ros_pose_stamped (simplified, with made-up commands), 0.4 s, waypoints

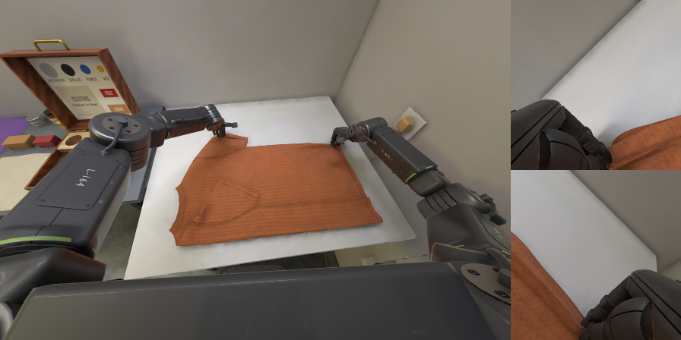R 613 -375 794, 0 0 -100, 100 8 0, 0, tips 13 35 106, 18 45 106, 3 42 106, -11 38 102, -23 39 92. L 699 115 793, 0 0 -100, -100 -5 0, 0, tips 11 -39 103, 19 -41 105, 4 -36 105, -10 -38 102, -23 -40 92. Base. Head -3 56. Camera 123 -5 1353, 55 -3 -83, -5 -100 0
right_pose: {position: {x: 0.6126, y: -0.3752, z: 0.7943}, orientation: {x: 0.677, y: 0.736, z: 0.002, w: 0.001}}
right_gripper: {position: 0.0000}
right_thumb: {thumb_x: 0.0132, thumb_y: 0.0351, thumb_z: 0.1057}
right_index: {index_x: 0.0183, index_y: 0.0455, index_z: 0.1065}
right_middle: {middle_x: 0.0027, middle_y: 0.0421, middle_z: 0.1059}
right_ring: {ring_x: -0.0108, ring_y: 0.0384, ring_z: 0.1024}
right_little: {little_x: -0.0233, little_y: 0.0395, little_z: 0.0921}
left_pose: {position: {x: 0.6985, y: 0.1147, z: 0.7933}, orientation: {x: 0.725, y: -0.689, z: -0.001, w: 0.001}}
left_gripper: {position: 0.0000}
left_thumb: {thumb_x: 0.0110, thumb_y: -0.0392, thumb_z: 0.1035}
left_index: {index_x: 0.0189, index_y: -0.0410, index_z: 0.1052}
left_middle: {middle_x: 0.0036, middle_y: -0.0365, middle_z: 0.1045}
left_ring: {ring_x: -0.0104, ring_y: -0.0384, ring_z: 0.1024}
left_little: {little_x: -0.0231, little_y: -0.0401, little_z: 0.0918}
base: {forward: 0.0000, left: 0.0000, turn_left: 0.000}
head: {pan: -0.052, tilt: 0.980}

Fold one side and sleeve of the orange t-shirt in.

right_pose: {position: {x: 0.6125, y: -0.3771, z: 0.7980}, orientation: {x: 0.680, y: 0.733, z: 0.002, w: 0.000}}
right_gripper: {position: 0.0005}
right_thumb: {thumb_x: 0.0194, thumb_y: 0.0803, thumb_z: 0.0761}
right_index: {index_x: 0.0149, index_y: 0.0178, index_z: 0.0913}
right_middle: {middle_x: 0.0048, middle_y: 0.0293, middle_z: 0.0981}
right_ring: {ring_x: -0.0108, ring_y: 0.0386, ring_z: 0.1023}
right_little: {little_x: -0.0232, little_y: 0.0401, little_z: 0.0917}
left_pose: {position: {x: 0.6965, y: 0.1141, z: 0.8092}, orientation: {x: 0.721, y: -0.693, z: -0.007, w: 0.006}}
left_thumb: {thumb_x: 0.0187, thumb_y: -0.0742, thumb_z: 0.0780}
left_index: {index_x: 0.0140, index_y: -0.0172, index_z: 0.0915}
left_middle: {middle_x: 0.0048, middle_y: -0.0265, middle_z: 0.0977}
left_ring: {ring_x: -0.0103, ring_y: -0.0387, ring_z: 0.1024}
left_little: {little_x: -0.0230, little_y: -0.0400, little_z: 0.0918}
base: {forward: -0.0002, left: 0.0000, turn_left: 0.000}
